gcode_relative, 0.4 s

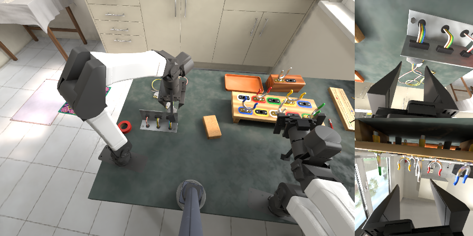R 348 -298 889, 99 1 -12, -5 95 -30, 75. L 318 169 838, 30 6 -95, -17 98 1, 57. Camera -92 21 1393, 53 16 -83, 29 -96 0

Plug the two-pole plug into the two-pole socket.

T2 G91 G1 X36.4 Y43.4 Z-4.0 A-0.1 B5.1 C-7.7 S30.9
